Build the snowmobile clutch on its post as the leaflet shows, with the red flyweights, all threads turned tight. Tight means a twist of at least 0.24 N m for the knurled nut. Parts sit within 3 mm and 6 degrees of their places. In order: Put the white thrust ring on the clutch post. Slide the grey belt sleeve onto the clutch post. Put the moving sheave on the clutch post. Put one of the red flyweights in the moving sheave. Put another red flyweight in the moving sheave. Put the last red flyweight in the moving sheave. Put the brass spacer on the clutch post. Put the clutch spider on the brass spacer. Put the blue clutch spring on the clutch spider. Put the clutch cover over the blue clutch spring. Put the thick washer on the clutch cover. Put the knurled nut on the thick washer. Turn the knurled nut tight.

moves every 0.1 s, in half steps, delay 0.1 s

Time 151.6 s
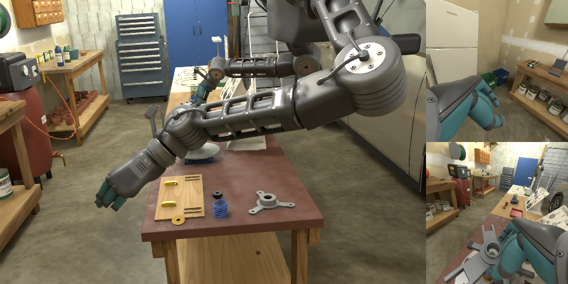C520 R475614679458591496491501600037t514510624i514580625m507545563r490543555e584562627 L441596435441574531546500589011t515472624i515435626m506457574r490459566e562535410

R500520502e499498506
R500520502e498500500
R500520500e496502497
R500520500e496502497
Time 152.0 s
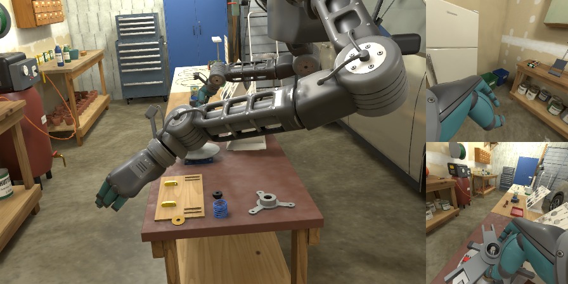C520 R475619679458591496491501600037t514510624i514580625m507545563r490543555e583562628 L441596435441574531546500589011t515472624i515435626m506457574r490459566e562535410

R500520500e497500504
R500520500e499498510
R500518500e497500506
R500522500500502500500e494504499
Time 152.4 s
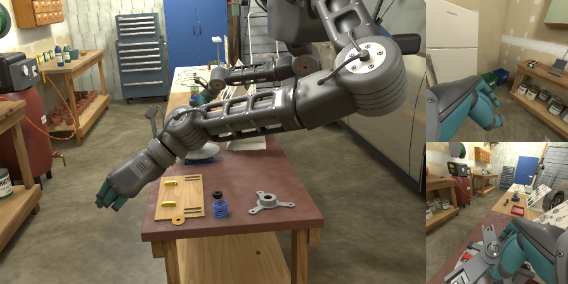C520 R475624679458591496491501600037t514510624i514580625m507545563r490543555e583562629 L441596435441574531546500589011t515472624i515435626m506457574r490459566e562535410

R500530500500504500500
R500538500500506500500
R500538500500506500500
R500534500e490506499
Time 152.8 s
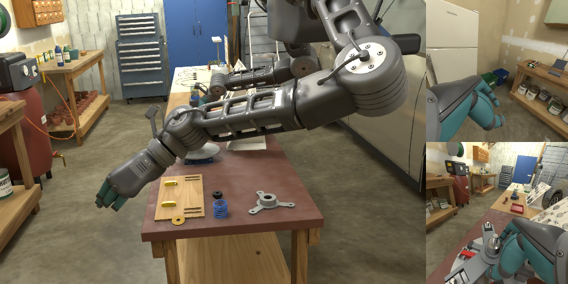C520 R475630679458591497494501600037t514510624i514580625m507545563r490543555e581564627 L441596435441574531546500589011t515472624i515435626m506457574r490459566e562535410

R500526500e493500509
R500518500500502500500e495500505
R500508500
hold
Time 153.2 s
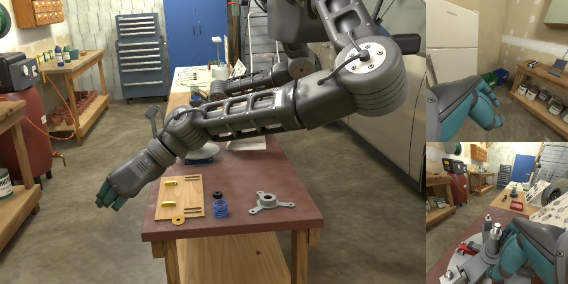C520 R475636679458591497495501600037t513510624i514580625m507545563r490543555e579565627 L441596435441574531546500589011t515472624i515435626m506457574r490459566e562535410

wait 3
Rt503526496i504475495m500500501r500500501
R500500500t502514499i502488499m500499505r500499505
Rt501500500i501503500m500498508r500498508
Rt500495500i500508500m500500506r500500507
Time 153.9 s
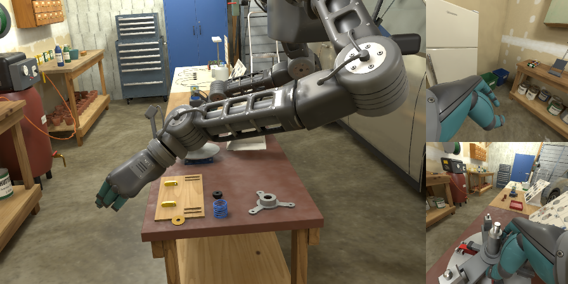C520 R475637679458591497496501600038t514510624i515580625m507545565r490542557e579565627 L441596435441574531546500589011t515472624i515435626m506457574r490459566e562535410

Rt501494500i501509500m500500506r500499505
Rt501495500i500507500r500499503
Rt501497500i500502500
R500494500t501499500i500499500
